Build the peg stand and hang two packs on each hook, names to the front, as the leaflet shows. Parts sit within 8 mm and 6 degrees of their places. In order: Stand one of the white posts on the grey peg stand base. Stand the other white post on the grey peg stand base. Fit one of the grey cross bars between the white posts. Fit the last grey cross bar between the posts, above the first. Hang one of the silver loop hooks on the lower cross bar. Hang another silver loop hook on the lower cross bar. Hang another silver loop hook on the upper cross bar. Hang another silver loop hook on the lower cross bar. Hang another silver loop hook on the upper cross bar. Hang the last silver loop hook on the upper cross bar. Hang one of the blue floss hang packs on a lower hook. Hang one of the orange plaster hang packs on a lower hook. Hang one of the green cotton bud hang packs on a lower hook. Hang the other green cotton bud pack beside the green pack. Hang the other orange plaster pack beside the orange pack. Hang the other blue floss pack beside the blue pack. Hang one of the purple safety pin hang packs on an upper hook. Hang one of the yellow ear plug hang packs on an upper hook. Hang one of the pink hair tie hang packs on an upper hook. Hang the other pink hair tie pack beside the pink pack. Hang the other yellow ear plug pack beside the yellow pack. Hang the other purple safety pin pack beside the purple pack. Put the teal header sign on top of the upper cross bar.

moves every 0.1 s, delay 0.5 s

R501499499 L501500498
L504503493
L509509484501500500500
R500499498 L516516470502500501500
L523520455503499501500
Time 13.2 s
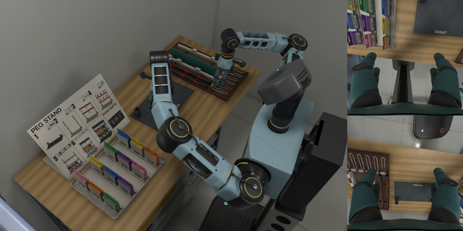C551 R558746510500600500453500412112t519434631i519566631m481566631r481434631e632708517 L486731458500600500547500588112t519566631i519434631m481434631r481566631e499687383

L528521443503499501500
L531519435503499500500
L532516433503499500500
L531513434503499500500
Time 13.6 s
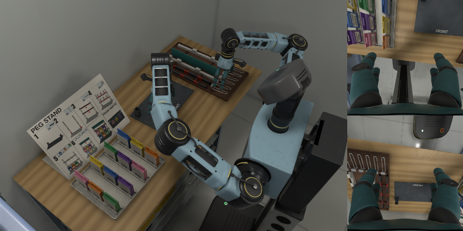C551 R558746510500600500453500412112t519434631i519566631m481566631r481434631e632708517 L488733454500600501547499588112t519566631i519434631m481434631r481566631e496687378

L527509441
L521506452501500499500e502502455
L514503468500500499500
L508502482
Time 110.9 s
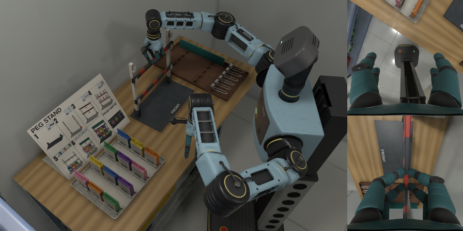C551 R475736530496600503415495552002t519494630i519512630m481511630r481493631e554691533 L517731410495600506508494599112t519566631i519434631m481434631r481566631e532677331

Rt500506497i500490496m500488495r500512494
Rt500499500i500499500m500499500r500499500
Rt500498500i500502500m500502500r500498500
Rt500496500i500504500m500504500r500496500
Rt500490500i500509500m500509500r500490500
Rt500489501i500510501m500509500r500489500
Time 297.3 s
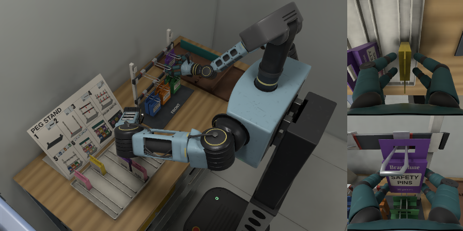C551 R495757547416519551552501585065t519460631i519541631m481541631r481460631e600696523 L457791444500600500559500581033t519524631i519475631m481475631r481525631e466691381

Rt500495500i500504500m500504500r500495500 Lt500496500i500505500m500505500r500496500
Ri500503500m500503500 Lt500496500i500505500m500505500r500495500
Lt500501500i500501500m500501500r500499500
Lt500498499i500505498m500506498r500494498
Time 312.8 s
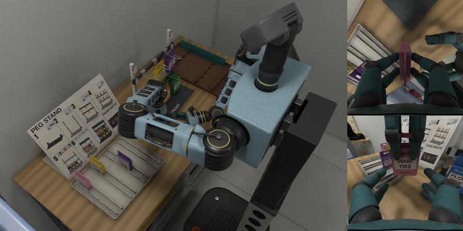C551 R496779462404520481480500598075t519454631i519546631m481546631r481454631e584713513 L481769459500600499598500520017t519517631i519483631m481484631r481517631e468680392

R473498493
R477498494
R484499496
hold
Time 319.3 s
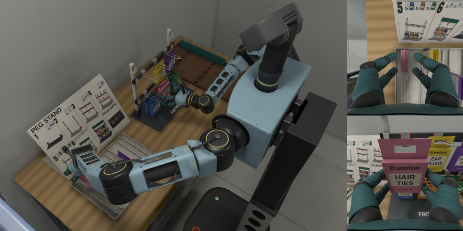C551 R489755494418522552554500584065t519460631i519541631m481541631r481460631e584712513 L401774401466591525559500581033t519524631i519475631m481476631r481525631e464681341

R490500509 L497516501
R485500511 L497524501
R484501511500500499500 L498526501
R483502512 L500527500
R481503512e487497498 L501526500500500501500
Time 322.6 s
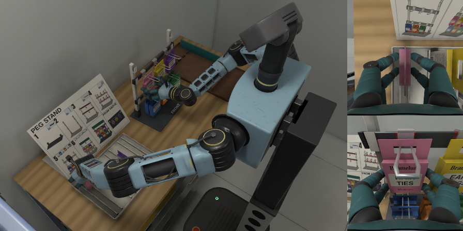C551 R470757506418523552554499584071t519457631i519544631m481544631r481457631e574710511 L400791402466591525558500581020t519517631i519482631m481482632r481518632e464692350

R512499494
R522499487
R534501480500498500500
R544503475500495500500e525500508
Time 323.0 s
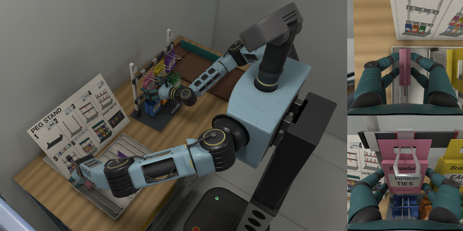C551 R470757506418523552554499584075t519454631i519546631m481546631r481454631e574710511 L400791402466591525558500581017t519517631i519483631m481483631r481517631e464692350

R552507469500488499500e534496512
R557512464500481499500e540491514 L502497500
R553519458500471499500e540489513 L502489500
R543525452499463500500e533489510 L502478500
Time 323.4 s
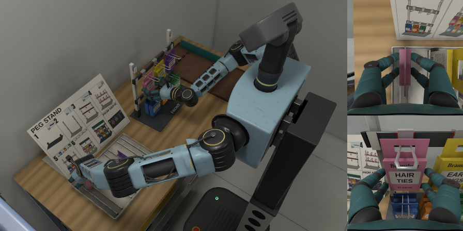C551 R474757503418523552554499584076t519454631i519546631m481546631r481454631e578711512 L400791402466591525558500581017t519517630i519483631m481483631r481517631e464692350

R526531448499457501500e517493506 L501464501
R510533448499456502500e498498501 L501453500
R498531455499462502500 L501440501
R491524466500472501500 L502431504
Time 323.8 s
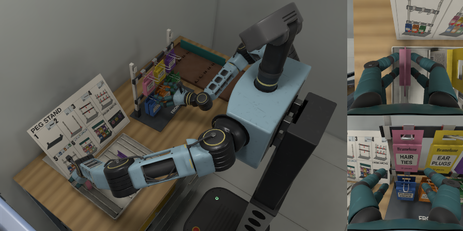C551 R490760493411524540541498591076t519454631i519546631m481546631r481454631e590709516 L400791402466591525558500581017t519517630i519483631m481483631r481517631e464691350

R492515480500483501500 L504432519499503498500
L509440536497506496500
R500502497 L520455552496510494500
L533468561496513493500e491487533
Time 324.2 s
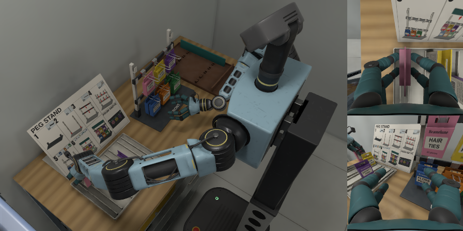C551 R497769475402522497497500600076t519454631i519546631m481546631r481454631e592708517 L400779402465591525558500581017t519517630i519483631m481483631r481517631e464683343

L546480561496515493500e493490532
L555488556497516494500e495491530
L561496549498516495500e496495526
L566501544499516496500e497497523
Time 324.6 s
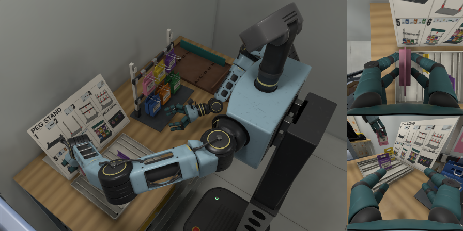C551 R495774468405520478477499597076t519454631i519546631m481546631r481454631e588709516 L401759408468592524561500579017t519516630i519483631m481483631r481516631e463676343

L568505540500516497500e498499521
L570508538501516498500
L571511536502516499500
L572513534503515500500
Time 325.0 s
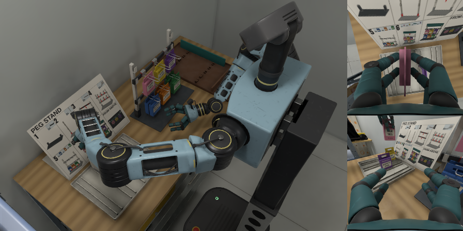C551 R495774468405520477477500597076t519454631i519546631m481546631r481454631e588709516 L413752426478594525572499569017t519516630i519483631m481483631r481516631e461673350

L572515533504515501500
L572516532505515502500
L570518532506515503500
L566518532506515505500e505511537
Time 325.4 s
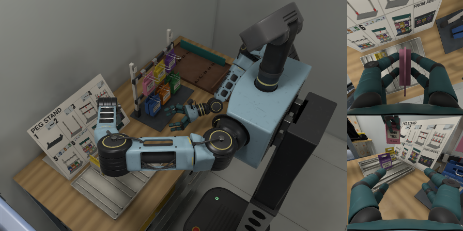C551 R495774468405520477477500597076t519454631i519546631m481546631r481454631e588709516 L438754442486595527585497553017t519516630i519483631m481483631r481516631e461672359

L555516529506513505500
L541512523505510504500
L525507515
L512503507502503501500
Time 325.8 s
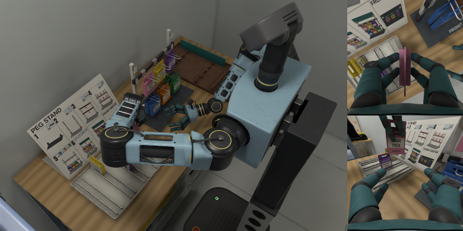C551 R495774468405520478477500597076t519454631i519546631m481546631r481454631e588709516 L461759454490594533592497538017t519516630i519483631m481483631r481516631e461675368

hold
hold
hold
hold
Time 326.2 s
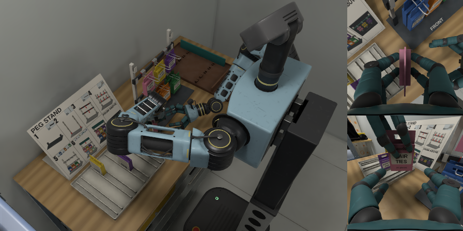C551 R495774468405520477477500597076t519454631i519546631m481546631r481454631e588709516 L478764463490591540597500525017t519516630i519483631m481483631r481516631e463678378

hold
hold
R500499498 L499500498
hold
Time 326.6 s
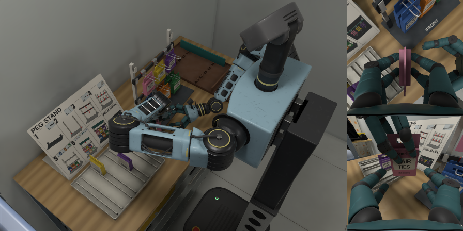C551 R495774468405520477477500597076t519454631i519546631m481546631r481454631e588709516 L480765465490591541597500523017t519516630i519483631m481483631r481516631e463679379

L499500498
R500499499
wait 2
R490499496500501500500t500498500i500502500m500502500r500498500
R480499492500502500500
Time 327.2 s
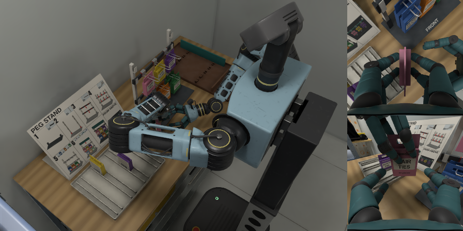C551 R495774468405520478477500597076t519454631i519546631m481546631r481454631e588709516 L480765464490591541597500523017t519516630i519483631m481483631r481516631e463679378

R473499490
R471499491501502500500
R473499492m500501500
R477499494
R485499496
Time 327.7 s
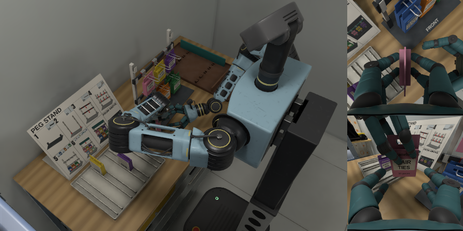C551 R492774467405520478478500597078t519453631i519547631m481547631r481453631e586710515 L480765464490591541597500523017t519516630i519483631m481483631r481516631e463679378

hold
hold
hold
hold
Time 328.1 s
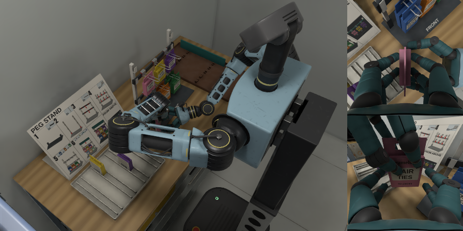C551 R483774465404520480479499598079t519452631i519548631m481548631r481452631e581712512 L480765464490591541597500523017t519516630i519483631m481483631r481516631e463679378

Rt500505500i500495500m500495500r500505500
hold
Rt500505500i500495500r500505500
Rt500505500i500495500m500495500r500505500
Rt500505500i500495500m500495500r500505500
Rt500500501i500495500m500495500r500505500 Lt500496499
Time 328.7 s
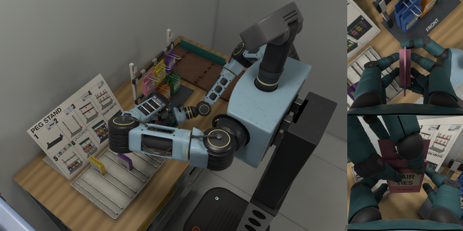C551 R481774464404520480479499598079t519452631i519548631m481548631r481452631e579713511 L480765464490591541597500523017t519516630i519483631m481483631r481516631e463679378

Rt500502500i500497500m500497500r500503500
Rt500506500i500492500m500492500r500508500
Rt500509499i500490499m500490499r500511499
hold
Ri500490499
Rt500507500m500490500
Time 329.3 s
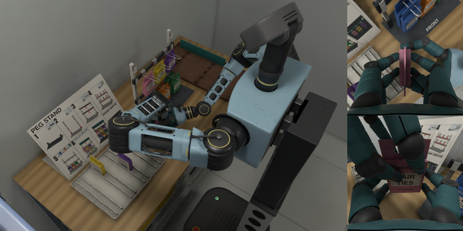C551 R481774464404520480479499598068t519458631i519542631m481542631r481458631e579713511 L480765464490591541597500523017t519517630i519483631m481483631r481516631e463679378

Rr500510500
hold
hold
Lt500497499i500504498m500505498r500494498
Lt500499500i500499500m500501500r500501500
Lt500502500i500498500m500498500r500502500
Lt500504500i500496500m500496500r500504500
Lt500507500i500494500m500493500r500507500
Lt500506500
Lr500504500
Lt500501500
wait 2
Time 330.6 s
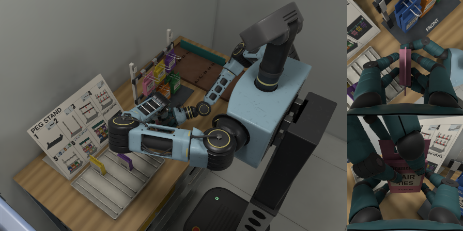C551 R481774464404521480479499598065t519460631i519541631m481541631r481460631e579713511 L480765464490591541597500523022t519519631i519481631m481481631r481519631e463679378

L501492499
L501478499
L499460498500499500500
L496444495500498498500
R505496504500504499500e502497503 L483441486498494494500
R514491513500509498500e511494508 L466449474496489488500
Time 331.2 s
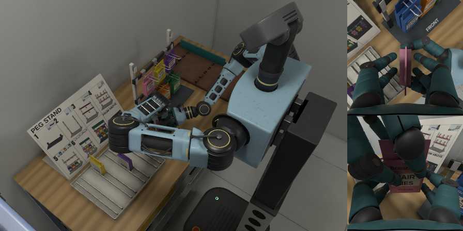C551 R481774464404520480479499598065t519460631i519541631m481541631r481460631e579713511 L480765464490591541597500523033t519525631i519476631m481475631r481525631e463679378

R522481524500521498500e521494510 L449467462495484485500
R527472534501534498500e525499507 L439487455494481484500
R525465543501544499500e519504502 L436504453493479487500
R518462552501549500500e508507497 L436517453492479491500
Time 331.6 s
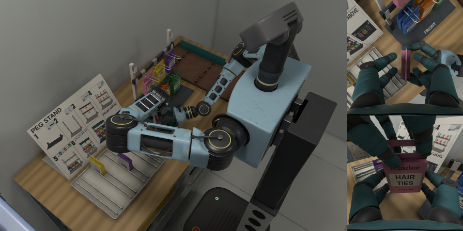C551 R481774464404520480479499598065t519460631i519541631m481541631r481460631e579713511 L479755464490591541597500524033t519525631i519476631m481475631r481525631e462673375

R509466553501544501500 L437526455492479495500
R499472547500534502500 L438533456493480498500
R496481534500521502500 L440538458493481502500
R496489519 L441542459494482505500
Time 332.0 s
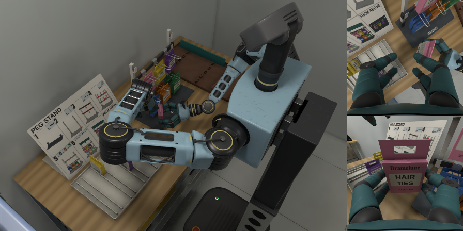C551 R487767473403522505505500600065t519460631i519541631m481541631r481460631e587711514 L463742452498594535590486541033t519525631i519476631m481475631r481525631e461668358

R499495508501505501500 L444545462494483508500e500513504
L446547464494485509500
L452544470495487510500
L461537477496490509500
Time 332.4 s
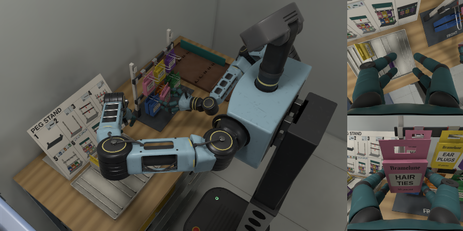C551 R490757490414522547548499588065t519460631i519541631m481541631r481460631e586713513 L442751437498596527577484562033t519525631i519476631m481475631r481525631e461673352

L473526485498494507500
L486514492
hold
hold
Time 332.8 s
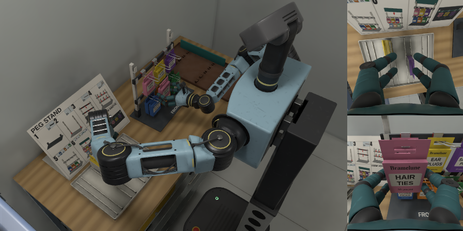C551 R489755494417521552553499585065t519460631i519541631m481541631r481460631e586713513 L425764426488597520566493575033t519524631i519476631m481475631r481525631e461676353

L501499500500499501500
hold
L501499500
hold
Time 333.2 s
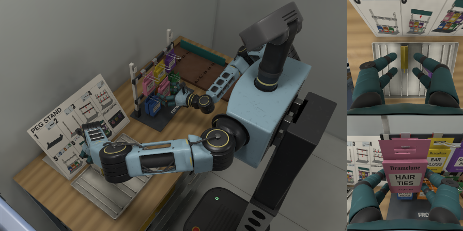C551 R489755494418521553554499584065t519460631i519541631m481541631r481460631e586713513 L413774419480597515559500581033t519524631i519476631m481475631r481525631e461681356

hold
hold
L502499500
R502499500
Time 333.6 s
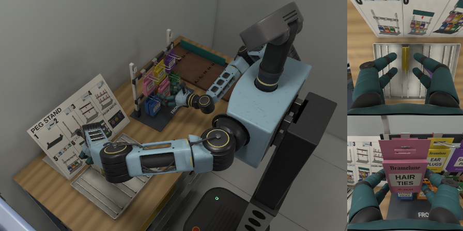C551 R489755494418521553554499584065t519460631i519541631m481541631r481460631e586713513 L413774419479597515559500581033t519524631i519476631m481475631r481525631e461681356

L502499500
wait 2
R495500504500501500500 L502507499
R490501508499502500500 L502516499500501500500
R486501510 L503523499
R485502510 L502525500
R484502510 L502526500
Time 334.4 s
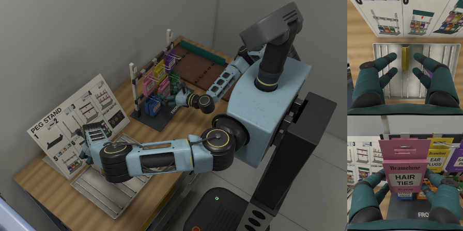C551 R489755494418521553554499584065t519460631i519541631m481541631r481460631e586713513 L413774419479597515558500581033t519524631i519476631m481475631r481525631e461681356

R483502511 L502525499
R481503512e486498498 L502523500
R480503513 L501521500
R485502509 L501514500
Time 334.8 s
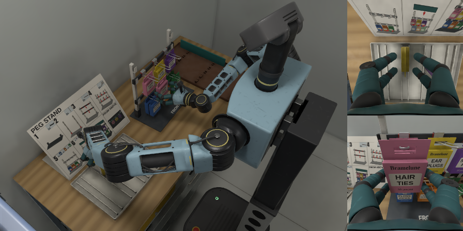C551 R486755496419521554555500583065t519460631i519541631m481541631r481460631e584713512 L413780419479597515559500581033t519524631i519476631m481475631r481525631e461684358

L501507500
hold
hold
R502499500
